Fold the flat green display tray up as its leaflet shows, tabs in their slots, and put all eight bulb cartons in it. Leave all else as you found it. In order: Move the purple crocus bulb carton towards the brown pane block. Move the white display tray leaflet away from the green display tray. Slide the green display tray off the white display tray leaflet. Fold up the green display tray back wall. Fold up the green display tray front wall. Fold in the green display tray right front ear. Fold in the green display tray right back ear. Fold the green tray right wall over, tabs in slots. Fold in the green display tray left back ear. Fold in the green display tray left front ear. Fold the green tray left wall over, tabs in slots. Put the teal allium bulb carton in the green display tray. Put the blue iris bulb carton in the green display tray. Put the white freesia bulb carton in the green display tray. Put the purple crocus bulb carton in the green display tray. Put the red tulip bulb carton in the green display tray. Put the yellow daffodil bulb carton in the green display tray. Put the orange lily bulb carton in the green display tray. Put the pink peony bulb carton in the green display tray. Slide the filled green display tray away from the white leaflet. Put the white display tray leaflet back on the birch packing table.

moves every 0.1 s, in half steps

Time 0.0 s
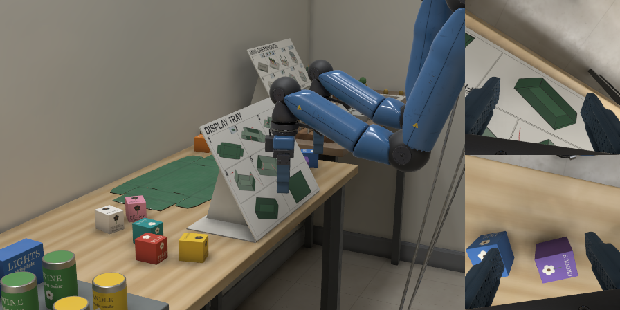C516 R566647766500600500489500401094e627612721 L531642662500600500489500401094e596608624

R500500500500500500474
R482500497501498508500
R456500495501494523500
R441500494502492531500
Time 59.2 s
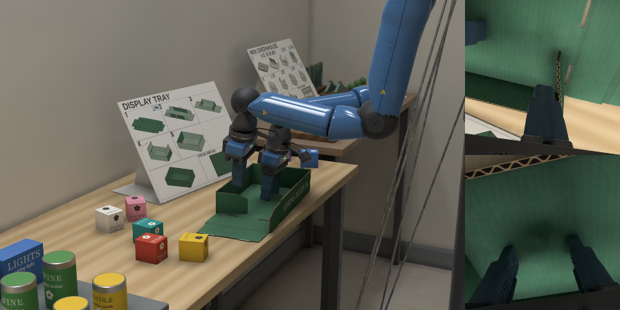C516 R525666713486599506460500408059e607593734 L504647680491598520459514410000e582596645

L556502411494500501500
L557504408494498501500
L558504407491498501500
L558504410491500501500
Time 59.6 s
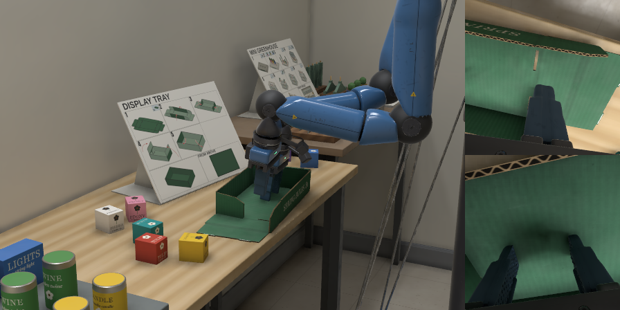C516 R525666713486599506460500408059e607593734 L518647661490598515460510409000e600596639

L558504410492500502500
L555508413494498501500
L539534432494498501500
L518560459
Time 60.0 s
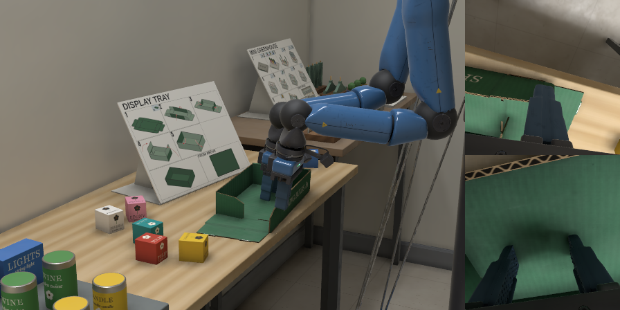C516 R525666713486599506460500408059e607593734 L528652645488599511460506408000e614594641

L483556491
L455536515
L447518532
L451506546
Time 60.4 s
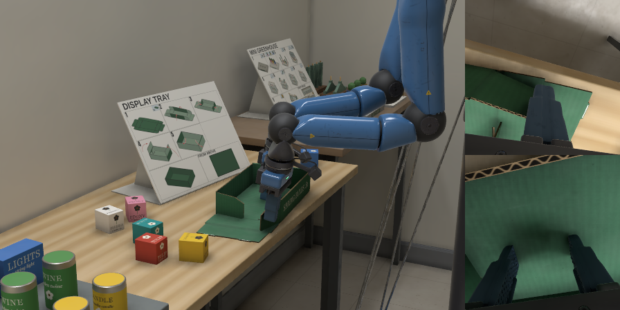C516 R525666713486599506460500408059e607593734 L520658649488599510460505408000e608595640

L463502562
L480502575
L500502582505502497500
L520502584510502494500
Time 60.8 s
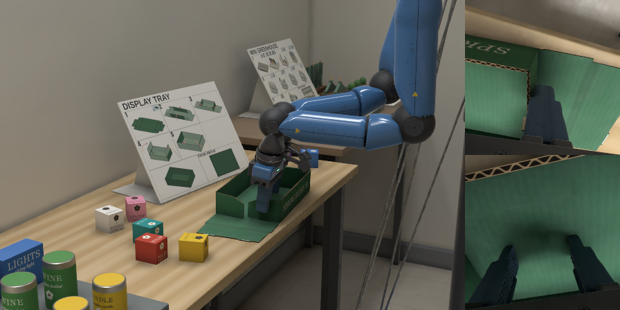C516 R525666713486599506460500408059e607593734 L518658665489599512460507409000e601596639

L541502576515502494500
L550494561518502494500
L529460534511502496500
L503428510
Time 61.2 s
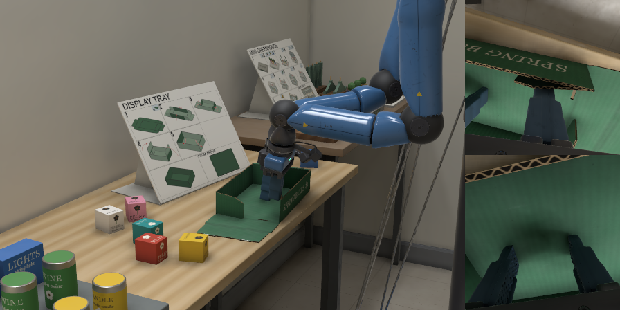C516 R525666713486599506460500408059e607593734 L526652676492598521459516410000e605596636

L491446501
L493484500
hold
hold
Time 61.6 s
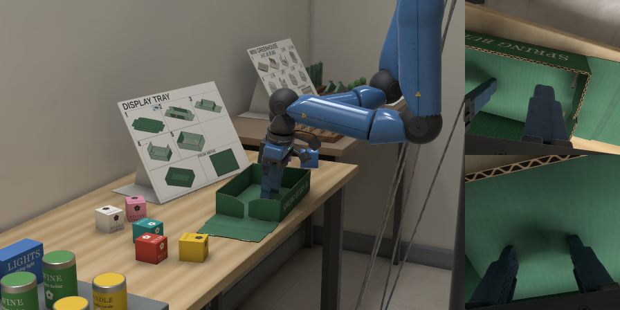C516 R525666713486599506460500408059e607593734 L526647676493597521459516410000e605596637

hold
hold
L495502499
hold
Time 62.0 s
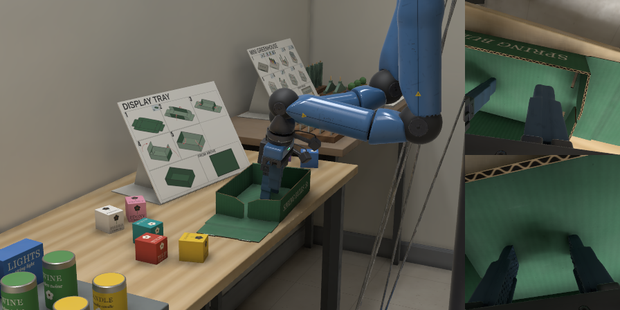C516 R525666713486599506460500408059e607593734 L526647676493597521459516410000e605596637

hold
hold
L461500474497500495540
L429498447493500492540
L415498439493498492540
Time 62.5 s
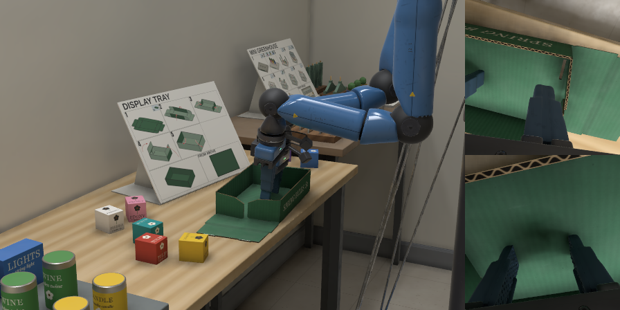C516 R525666713486599506460500408059e607593734 L519647670495598519459515410000e598596640

L416500438492498491540
L424510431490500492540
L435524427490500492538
L452540424490500492500
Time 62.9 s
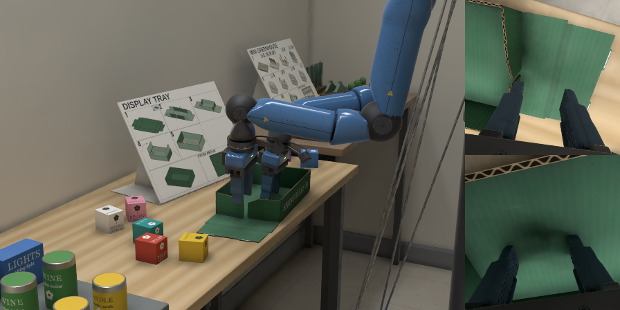C516 R525666713486599506460500408059e607593734 L503649655502599513461513409051e581596641

L468546426491500493500
L482532455
L491512485497500499500
hold
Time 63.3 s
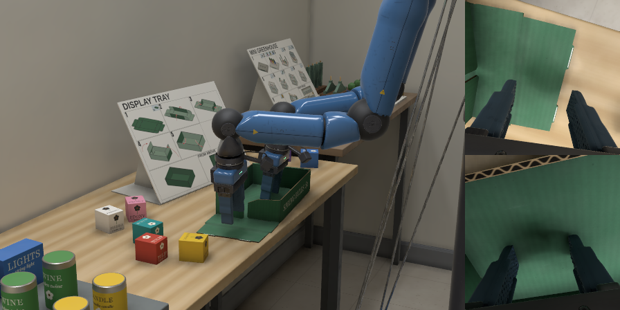C516 R525666713486599506460500408059e607593734 L499655645505599510461511408060e576595640

hold
hold
hold
hold
L497504502
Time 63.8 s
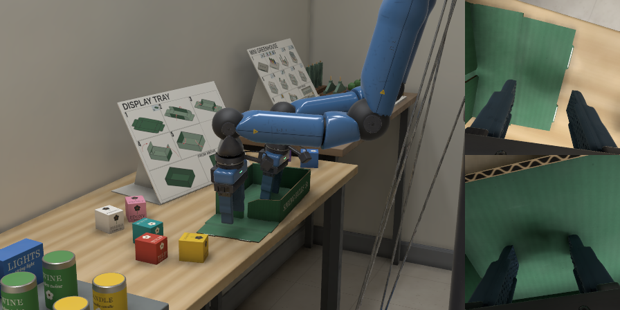C516 R525666713486599506460500408059e607593734 L499655645504599509461510408060e576595640

hold
hold
hold
L495534499
L492562498498498501500
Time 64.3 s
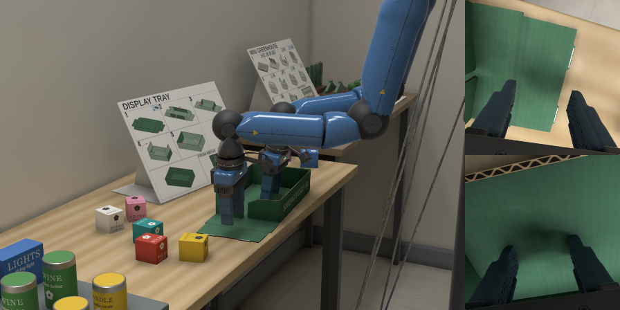C516 R525666713486599506460500408059e607593734 L499658645504599509461510408060e576595640

L493558500
L496540505
L500520512
L504508519
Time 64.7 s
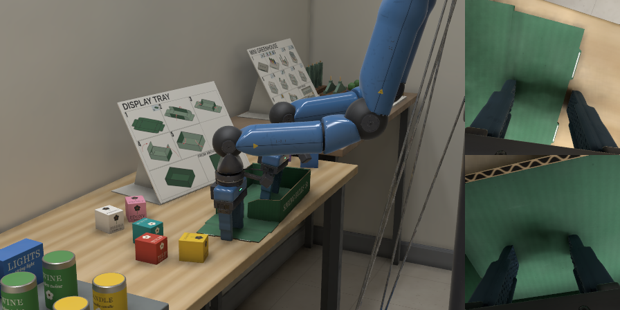C516 R525666713486599506460500408059e607593734 L499666646503600508462509408061e575594641

L506500518
L503488512
L504472514
L508460521
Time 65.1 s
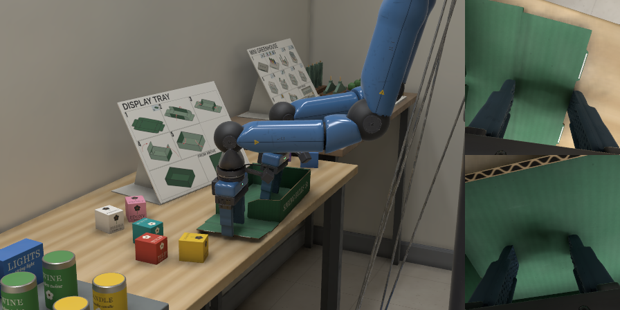C516 R525666713486599506460500408059e607593734 L499663648503600507462508408062e577595641

L513458534
L518462545
L524474563505502497507
L528488570
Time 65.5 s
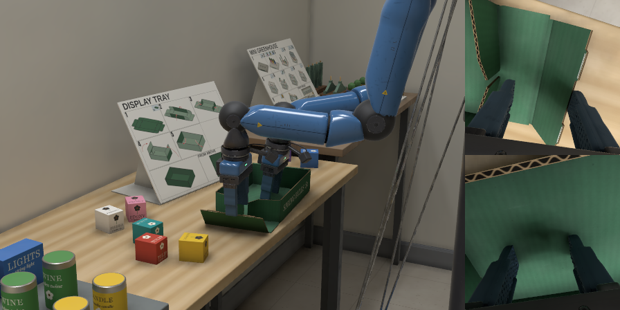C516 R525666713486599507460500408059e607593734 L502652655502600506462506408062e580595642

L519502551
L507514524
L500516507507500496510
hold
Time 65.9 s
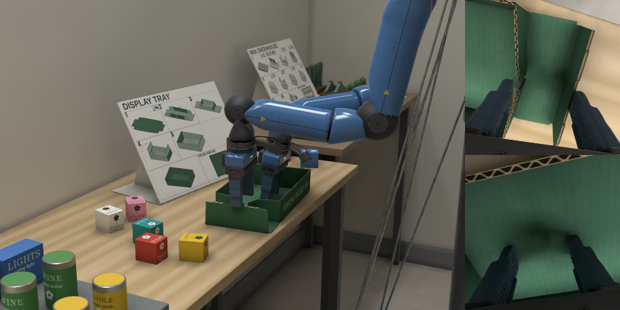C516 R525666713486599506460500408059e607593734 L505651661503600507462508408071e581595643

L499516503505500497489
hold
hold
hold
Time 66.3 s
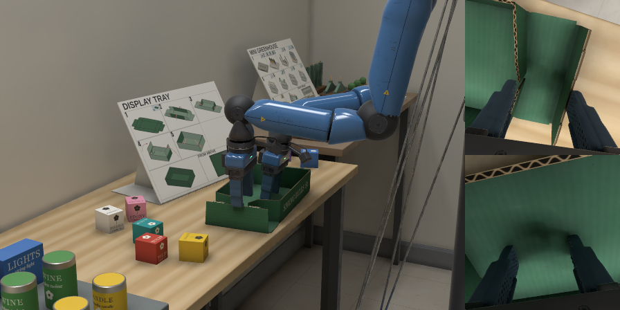C516 R525666713486599506460500408059e607593734 L505651661503600508462508408060e581596643

hold
L494510474505502501460
L489504446506502506460
L489498432507500508460
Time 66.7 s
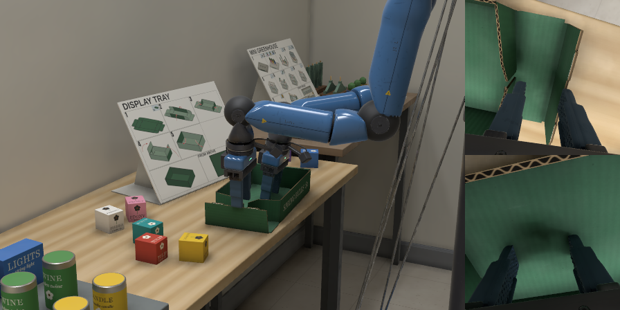C516 R525666713486599506460500408059e607593734 L504651656501600509461509408032e583596642

L487492431507498508468
L481498437507500503500
L475510443508502498500
L473522451511500496500
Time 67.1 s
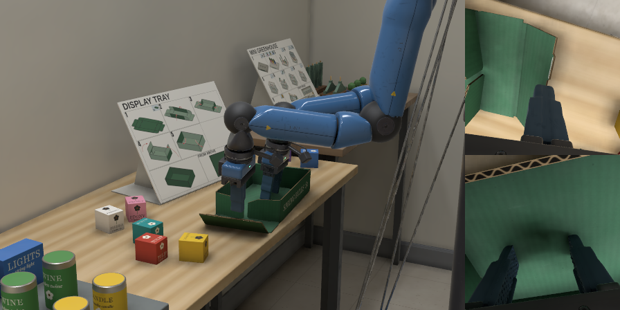C516 R525666713486599506460500408059e607593734 L501650641498599515460513409000e581596639

L480532463515500494500
L491548485516502492500
L500562507516502492500
L510552532520502490500
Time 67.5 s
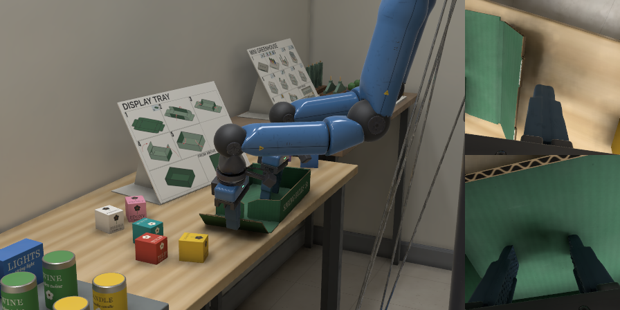C516 R525666713486599506460500408059e607593734 L499660638503596527461526412000e575594637

L514532547522502489500
L519516551516500492500
L520508549511500496500
L512504532
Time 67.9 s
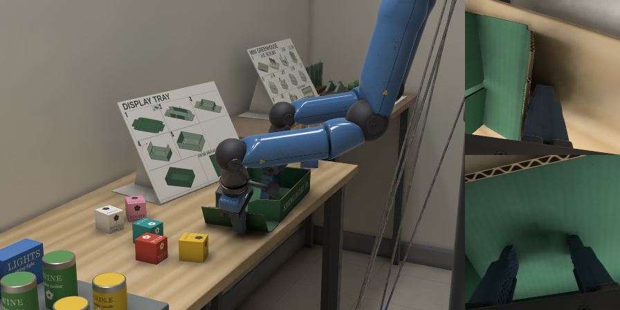C516 R525666713486599506460500408059e607593734 L504665648509591540462540417000e575594637

L500502512
hold
hold
L495482503500500500540
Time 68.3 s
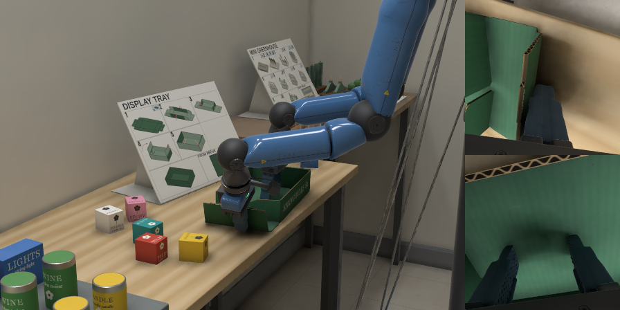C516 R525666713486599506460500408059e607593734 L504665650509591540462540417000e576595638

L495462508498500504500
L499456514495500508500
L504458523494498510500
L509464534494498510500
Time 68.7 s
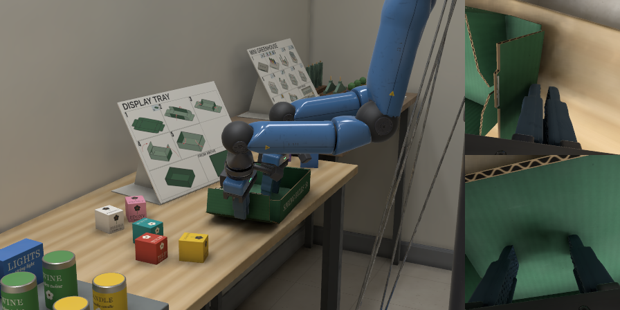C516 R525666713486599506460500408059e607593734 L505655652503593537460535415015e582596639

L515474545496500509500
L516488551501500509500
L518498554504500507500
L516498551508502502500
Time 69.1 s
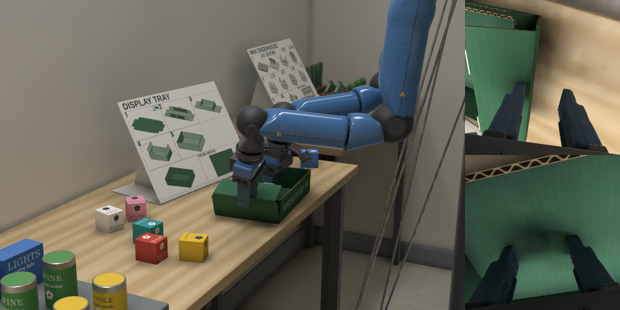C516 R525666713486599506460500408059e607593734 L509650662496593536458532415040e590596640

L515500545512502497500
L515508540510502501500
L513518534506500510500
L505528525496496521500
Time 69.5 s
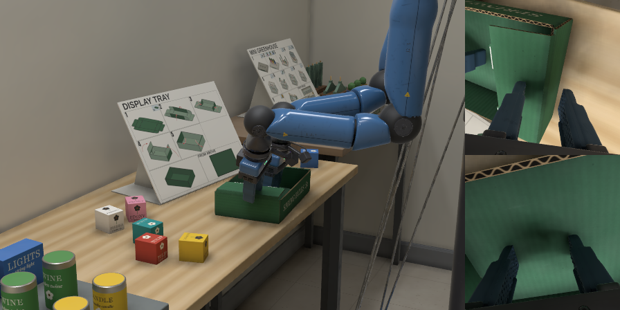C516 R525666713486599506460500408059e607593734 L512650670493590543456536417040e595596640

L498532515485492530500
L489532509481490535500
L482532506480486537500
L478530506482486536500
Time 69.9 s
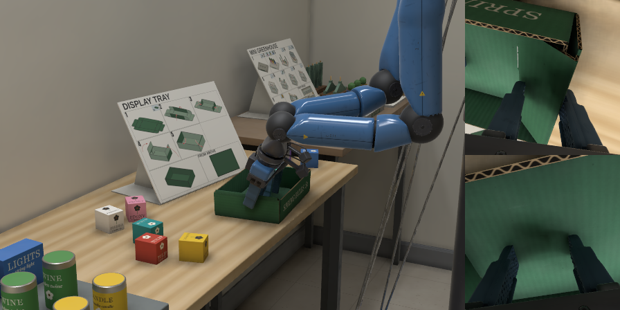C516 R525666713486599506460500408059e607593734 L511656673468590530457514411041e607596638

L475528505485486533500
L469522500493490527500
L468514493503496524500
L466510486507500519500
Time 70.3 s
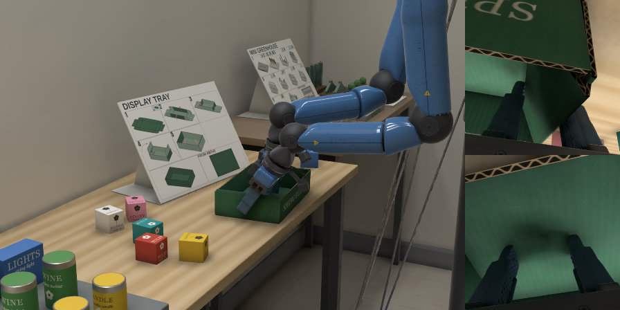C516 R525666713486599506460500408059e607593734 L507660673448582522462501408041e610595635

L465510484507500519500
L473518493
R508526505501498497500 L485526502
L494532506
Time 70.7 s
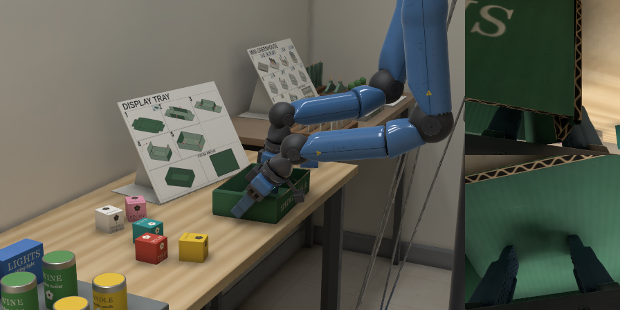C516 R525666712485599506459500409059e607593734 L503662672441577526461501408041e610595636

L497534507
L496520505
L494500501
L493494500
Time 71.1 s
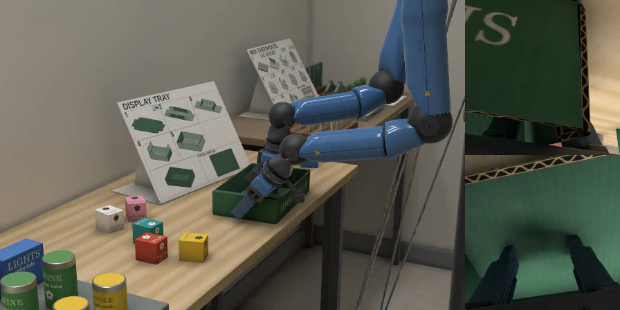C516 R525666712486599506459500409059e607593734 L503663673443578525461501408040e610595636

hold
hold
L497502502501500502500
hold
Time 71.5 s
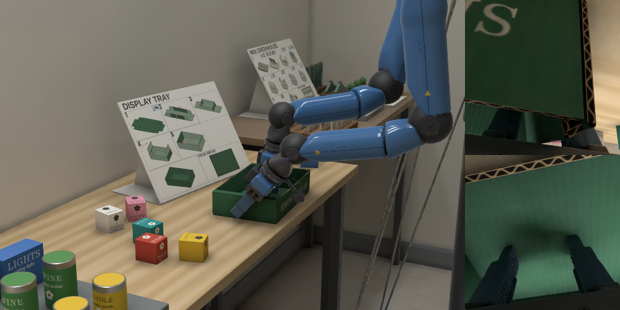C516 R525666712486599506459500409059e607593734 L503662673442577525461501408040e610595636

hold
L497504499500500500460
hold
hold
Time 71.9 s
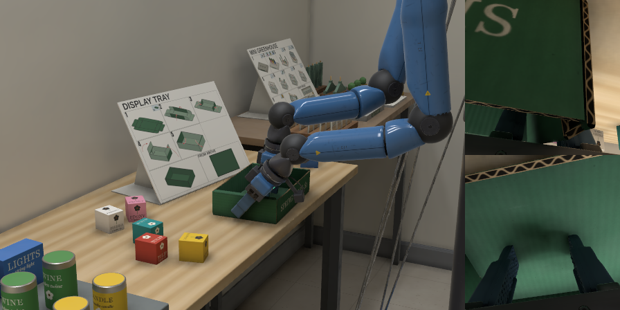C516 R525666712486599506459500409059e607593734 L503662673442577525461501408025e610595636

hold
hold
hold
hold
hold
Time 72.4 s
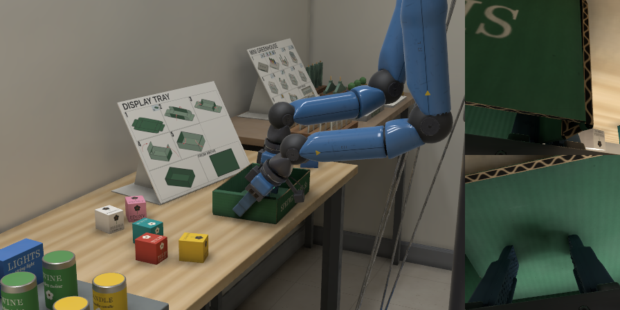C516 R525666712486599506459500409059e607593734 L503662673442577525461501408013e610595636

L495510499499496503505
L496518500497496507500
R508526505 L495524499497494507500
L496528498497492507500
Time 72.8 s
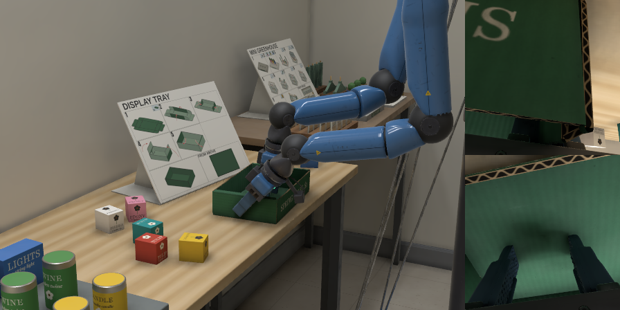C516 R525666712485599507459500409059e607593734 L503662673440576525461499408013e610595635

L495534496496490505500
L495538496494490506500
hold
L495538496498490504505
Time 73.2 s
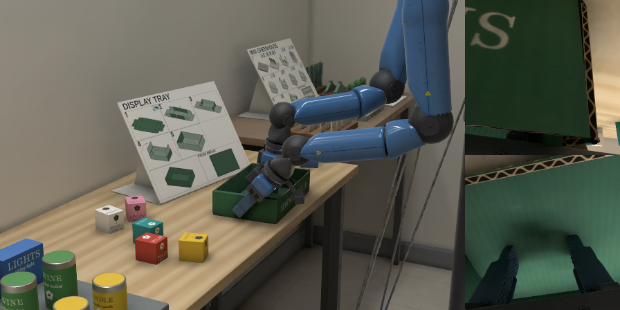C516 R525666712485599507459500409059e607593734 L503663673439576522462497407015e610595635

L496534498498492504505
hold
hold
hold
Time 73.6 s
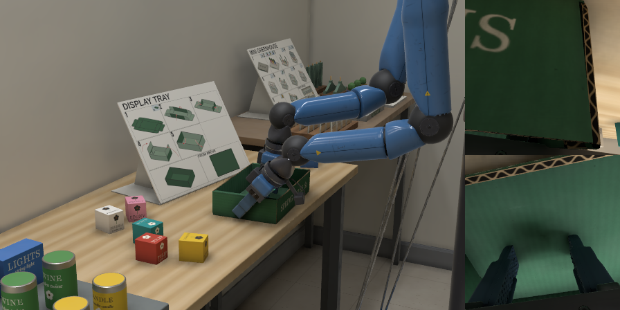C516 R525666712485599507459500409059e607593734 L503663673439576522462497408015e610595635

R500496500 L496530498498492504540
R495464496500496496500 L496530498498492504540
R488436496 L496526500500494504529
R493428500 L497518499500494504500
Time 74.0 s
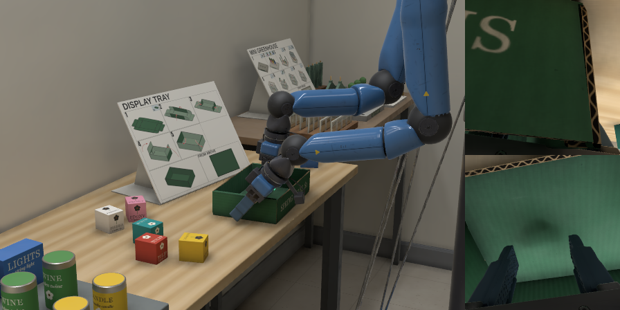C516 R524656712486599506461501408060e607593734 L503664672441578521462496407055e610595635

R497430502 L499484498499496494500
R497436502500500500500 L504442500496498481500
R498460501 L507408500495500475500
L512408497493502474500
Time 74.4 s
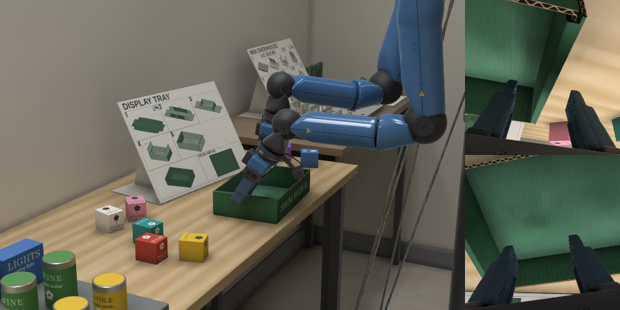C516 R524645712486599506461500408060e607593734 L504650673454587518462499408058e608596636

L508442498495502484500
L504480500499500494500
hold
hold
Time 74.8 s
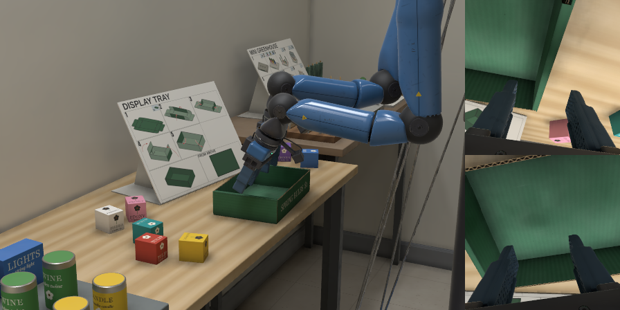C516 R524645712486599506461501408060e607593734 L505645672459589517462500408058e605596637

hold
hold
R503500501
R504498500 L502498499
hold
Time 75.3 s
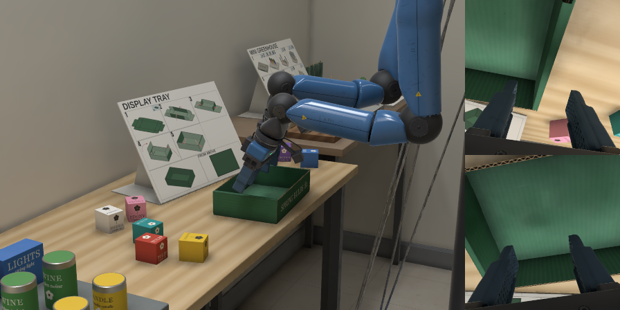C516 R524645712486599506461501408060e608593734 L505645672459589517462500408058e605596637

hold
hold
hold
B505502497
B514505493
